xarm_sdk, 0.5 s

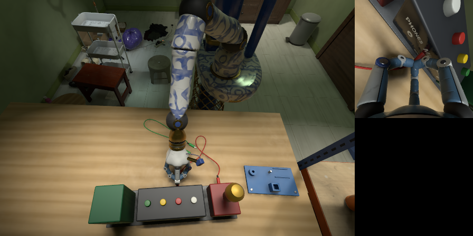R 609 -256 846, 59 0 -81, 40 -87 29, 0, tips 0 -8 134, 4 4 130, -8 7 135. Base. Camera 757 -252 1516, -55 0 -84, 0 100 -1
arm.set_servo_cartesian([608.8, -255.6, 846.0, 160.2, -30.7, 35.3])
arm.set_gripper_position(0)
arm.move_thumb(0.0, -7.8, 133.8)
arm.move_index(4.3, 3.7, 130.4)
arm.move_middle(-8.0, 6.6, 134.6)
base.move(0.0, 0.0, 0.0)

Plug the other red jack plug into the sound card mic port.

arm.set_servo_cartesian([609.9, -255.5, 845.8, 160.3, -30.8, 35.3])
arm.set_gripper_position(17)
arm.move_thumb(0.0, -13.8, 131.4)
arm.move_index(10.9, 6.2, 130.5)
arm.move_middle(-10.3, 6.2, 130.2)
base.move(-0.4, 0.1, 0.0)
